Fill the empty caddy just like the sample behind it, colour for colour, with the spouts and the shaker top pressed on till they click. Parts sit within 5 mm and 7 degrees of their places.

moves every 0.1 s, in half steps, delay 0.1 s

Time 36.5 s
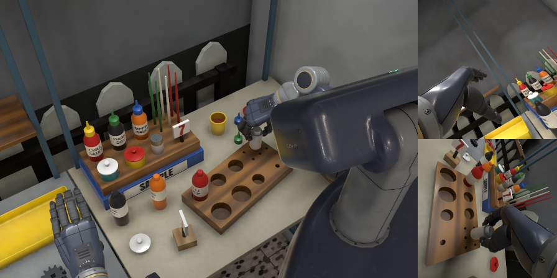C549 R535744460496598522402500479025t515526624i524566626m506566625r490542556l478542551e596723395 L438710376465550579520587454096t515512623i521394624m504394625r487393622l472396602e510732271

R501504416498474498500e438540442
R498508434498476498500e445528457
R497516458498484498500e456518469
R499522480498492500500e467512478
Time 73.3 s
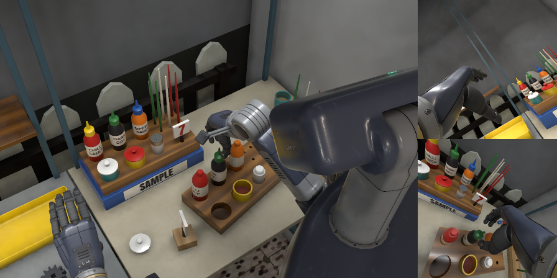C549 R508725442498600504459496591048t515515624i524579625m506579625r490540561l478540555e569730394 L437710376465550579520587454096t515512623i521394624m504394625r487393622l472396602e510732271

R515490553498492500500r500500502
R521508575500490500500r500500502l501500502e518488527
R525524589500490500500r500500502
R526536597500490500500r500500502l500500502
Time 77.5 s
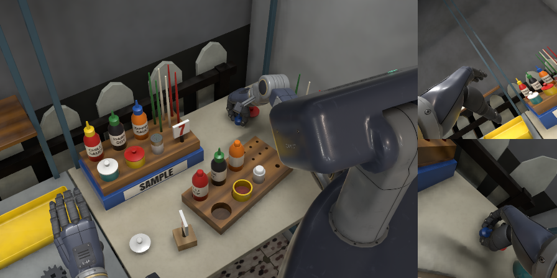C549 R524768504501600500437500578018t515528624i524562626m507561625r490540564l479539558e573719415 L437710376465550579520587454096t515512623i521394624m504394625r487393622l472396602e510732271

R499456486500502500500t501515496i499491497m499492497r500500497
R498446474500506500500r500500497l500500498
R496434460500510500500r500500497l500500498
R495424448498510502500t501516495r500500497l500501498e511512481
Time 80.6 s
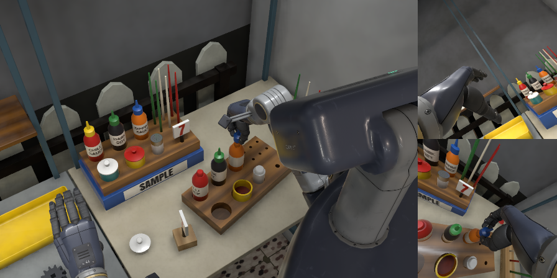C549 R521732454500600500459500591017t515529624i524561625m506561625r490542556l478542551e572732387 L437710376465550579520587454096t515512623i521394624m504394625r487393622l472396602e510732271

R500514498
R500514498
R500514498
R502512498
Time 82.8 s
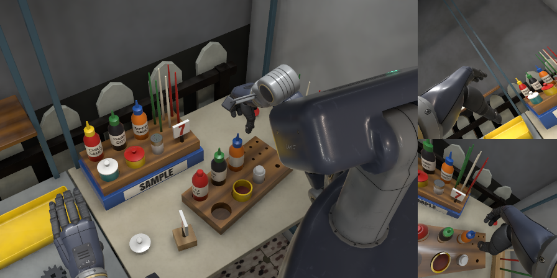C549 R525715457501600500459500591050t515514624i524579626m506579625r490540563l479539557e574724407 L437710376465550579520587454096t515512623i521394624m504394625r487393622l472396602e510732271

R582438527502500494500r500500502l500500502
R590450523502500494500e542468535
R597462516502500494500e567472518
R603472508504500494500e580476501
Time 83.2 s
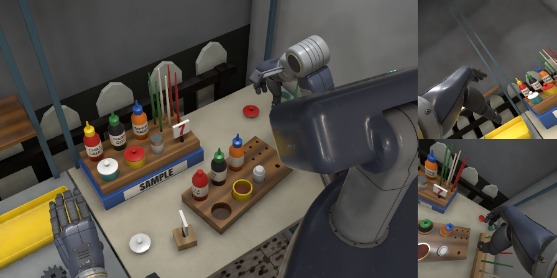C549 R543703463505600502459500591050t515514624i524580626m506579625r490540566l478539559e584717415 L437710376465550579520587454096t515512623i521394624m504394625r487393622l472396602e510732271

R604482498504500494500e571486482
R604492492502502494500e556498468
R604504490502502494500e541508457
R601512488502500494500
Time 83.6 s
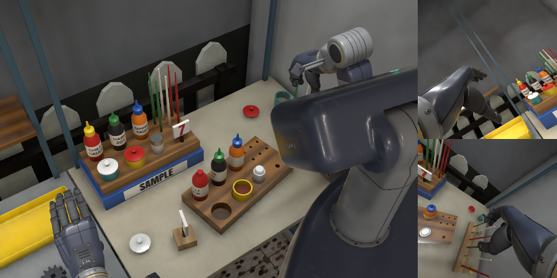C549 R566700463510599504460500592050t515514624i524580626m506579625r490540566l478539559e596716408 L438710376465550579520587454096t515512623i521394624m504394625r487393622l472396602e510732271

R601520486504500494500
R599530486504500494500e501526448
R594540490e475532457
R586552495502500494500e456534467
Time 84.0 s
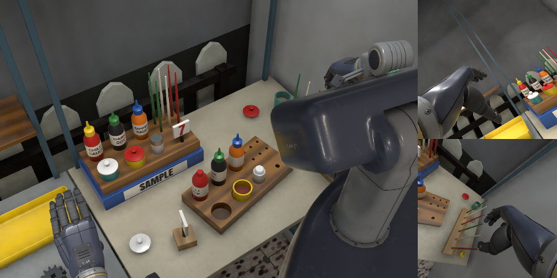C549 R588706460513599506459500591050t515514624i524580626m506579625r490540566l478539559e596722398 L437710376465550579520587454096t515512623i521394624m504394625r487393622l472396602e510732271

R572568496504500492500e440538466
R558582496e432536462
R542592497502500494500e427532460
R530600498502502494500e433526456
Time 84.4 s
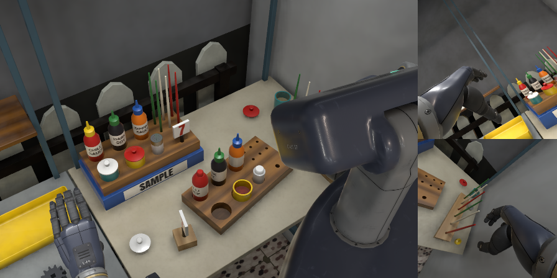C549 R603721460517598508460499591050t515514624i524580626m506579625r490540566l478539559e582729390 L437710376465550579520587454096t515512623i521394624m504394625r487393622l472396602e510732271

R520602499e441522454
R514602499502500498500e453514453
R508594498
R504582498
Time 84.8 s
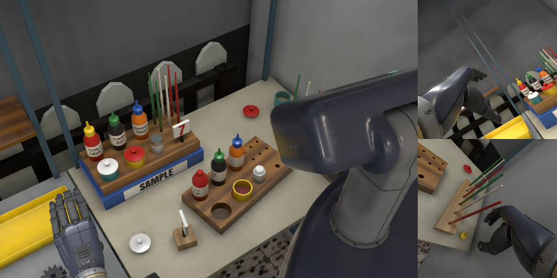C549 R607744460519598508460500592050t515514624i524580626m506579625r490540566l478539559e572733380 L437710376465550579520587454096t515512623i521394624m504394625r487393622l472396602e510732271

R502562498
R500542498
R500520498
hold
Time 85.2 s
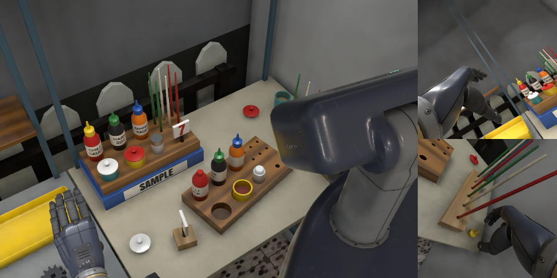C549 R607756460519598508460500592050t515514624i524580626m506579625r490540566l478539559e569733376 L437710376465550579520587454096t515512623i521394624m504394625r487393622l472396602e510732271

hold
hold
hold
R500506500t500505500i500495500m500495500
R498514502
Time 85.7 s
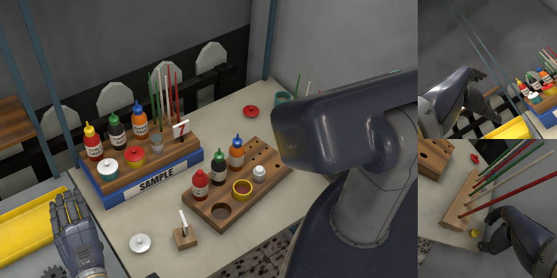C549 R607757460519598509460500592049t515515624i524579626m506578625r490540566l478539559e569733376 L437710376465550579520587454096t515512623i521394624m504394625r487393622l472396602e510732271

R498526500t500505500i500495500m500495500
R500534498t500504500i500494500m500495500
R502538498t500504500i500494500m500495500
R500536498t500504500i500494500m500495500
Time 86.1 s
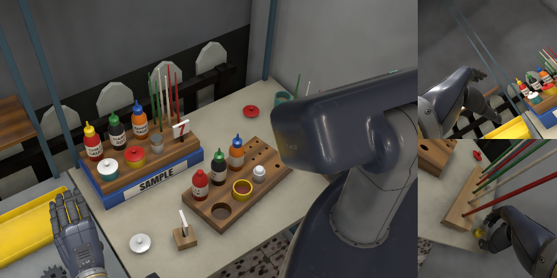C549 R607764461519598509460500592036t515521625i524571626m506571625r490540566l478539559e568733374 L437710376465550579520587454096t515512623i521394624m504394625r487393622l472396602e510732271

R500528498t500504500i500494500m500495500
R502518498t500505500i500494500m500495500
R502508498500500500500t500505500i500494500m500495500
Rt500505500i500494500m500495500
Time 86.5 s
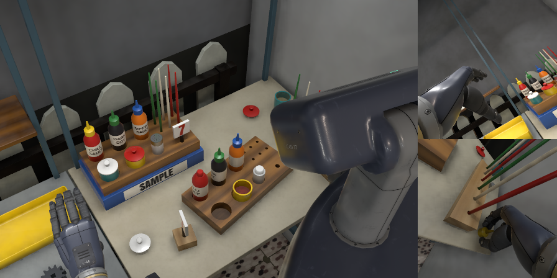C549 R607769461519598509460500592024t515526625i524564626m506565625r490540566l478539559e567733373 L437710376465550579520587454096t515512623i521394624m504394625r487393622l472396602e510732271

Rt500505500i500494500m500495500
Rt500500499i500499500m500495500
Rt500502499i500497499m500499499
Rt501510497i499494498m500497498r500500499
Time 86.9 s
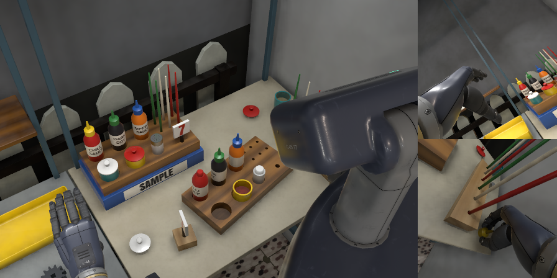C549 R607769461519598509460500592021t515525624i524562626m506561626r490540566l478539559e567733373 L437710376465550579520587454096t515512623i521394624m504394625r487393622l472396602e510732271

Rt502518496i498491497m500495497r500500497l501500497
Rm500494498
Ri498491497r500500497
Rm499493497r500500497l501500498
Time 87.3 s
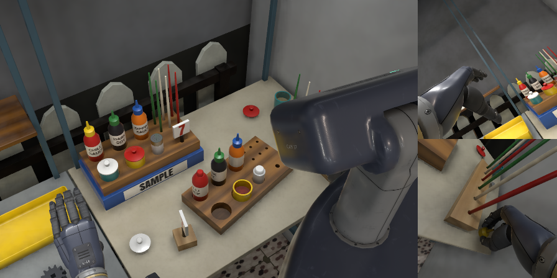C549 R607769461519598508460500592018t515528624i524561626m507561625r490540563l479539557e567733373 L437710376465550579520587454096t515512623i521394624m504394625r487393622l472396602e510732271

Rt502516496i499490497l500500498
R500496498r500500497l500500498
R500482498t502517495r500501497l500500498
R500460498l500501498
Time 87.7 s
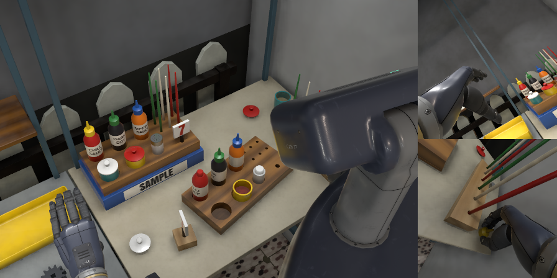C549 R607767461519598508460500592017t514529624i525561626m506561625r490540559l479540554e567733373 L437710376465550579520587454096t515512623i521394624m504394625r487393622l472396602e510732271

R502434500t503517495i497489496r500501498l500501498
R500414500m500493497r500501498l500501498
R496400498500498500500t503518494i497488496
R494392496498496500500t503520494i498487496m500492497r500501499l500501499
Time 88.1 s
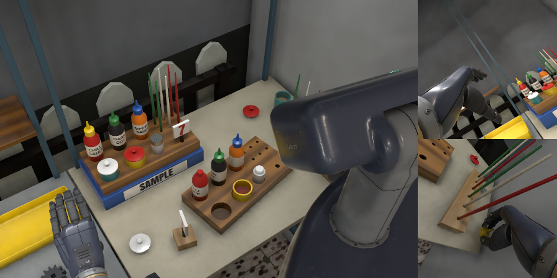C549 R606750461519598509459500591017t514529624i524561626m506561625r490541557l478541552e570733378 L437710376465550579520587454096t515512623i521394624m504394625r487393622l472396602e510732271

R490388497498492500500l500501499
R486388499500488502500r499501499
R480390497500482502500r499501499e550476565
R474392498498478500500
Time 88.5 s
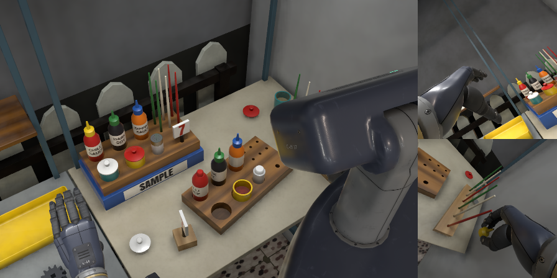C549 R603726461518598511451500587017t514529624i525561626m506561625r490542556l478542551e579730391 L437710376465550579520587454096t515512623i521394624m504394625r487393622l472396602e510732271

R470406496498480500500
R466420498500482502500e562468536
R464426498500482502500e593464510
R449426493500480500500e601452508
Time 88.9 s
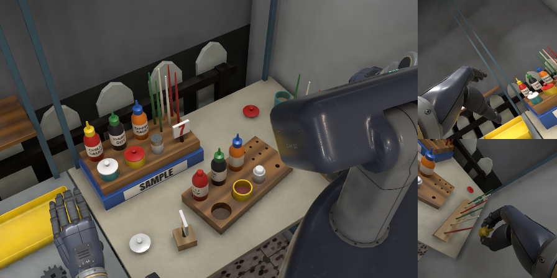C549 R595707461517598513439500579017t514529624i525561626m506561625r490542556l478542551e594722400 L437710376465550579520587454096t515512623i521394624m504394625r487393622l472396602e510732271

R429428490500478502500t505520494r500501500e585446519
R411442491500476502500e552450531
R399456492500476502500e521460541
R391474493500476502500e493476543
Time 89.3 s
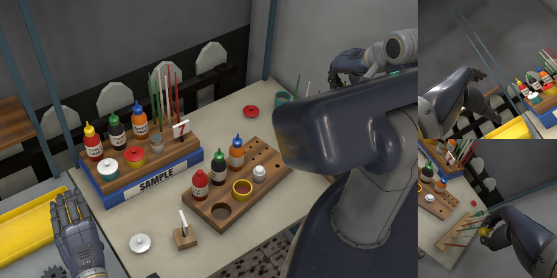C549 R577695459515598515426501568017t515529624i525561626m506560625r490543556l478542551e606712406 L438709376465550579520587454096t515512623i521394624m504394625r487393622l472396602e510732271

R389492491500476502500e474490540
R391506487500476502500e466502530
R393516485500476502500i496487495e475502520
R395526480500476502500e483502511
